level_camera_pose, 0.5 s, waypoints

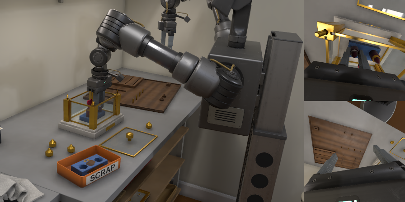R 94 340 1653, 0 100 0, 22 0 -97, 110. L -172 548 1369, 0 100 0, -43 0 -90, 25. Base. Camera 1423, 3 35 94, 100 -8 0
R524585663500600500522500403110 L457637592500600500457500410025 B500500500

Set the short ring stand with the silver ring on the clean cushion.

L457640592500600500457500410020
